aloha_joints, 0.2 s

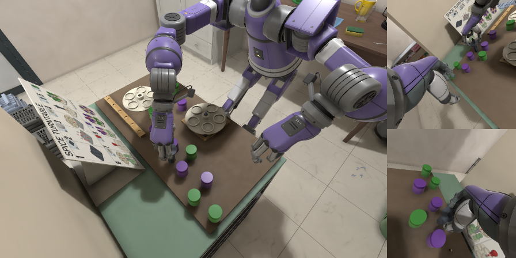R joints 125 2 -93 52 84 -52 14, 675 109 103, 0 0 -100, 77 63 0, 41, tips 15 18 124, 24 74 125, 6 74 125, -10 40 62. L joints 90 73 -30 102 85 -81 0, 527 360 204, 0 0 -100, -92 38 0, 49, tips 15 -14 124, 24 -79 125, 6 -79 125, -10 -40 66. Torso joints 309. Base. Camera 845 431 652, -41 -47 -79, -73 68 -3
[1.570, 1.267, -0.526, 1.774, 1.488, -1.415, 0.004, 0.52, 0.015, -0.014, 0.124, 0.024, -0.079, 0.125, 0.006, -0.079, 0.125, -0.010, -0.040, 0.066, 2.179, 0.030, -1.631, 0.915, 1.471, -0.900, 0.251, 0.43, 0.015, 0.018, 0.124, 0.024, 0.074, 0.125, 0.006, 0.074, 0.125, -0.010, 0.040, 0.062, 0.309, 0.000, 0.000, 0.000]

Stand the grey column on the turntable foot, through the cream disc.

[1.568, 1.267, -0.526, 1.776, 1.487, -1.413, 0.004, 0.51, 0.015, -0.014, 0.124, 0.024, -0.079, 0.125, 0.006, -0.079, 0.125, -0.010, -0.040, 0.066, 2.230, 0.063, -1.594, 0.947, 1.580, -0.950, 0.096, 0.28, 0.016, 0.034, 0.121, 0.023, 0.066, 0.124, 0.006, 0.067, 0.123, -0.010, 0.040, 0.060, 0.310, 0.000, 0.000, 0.000]
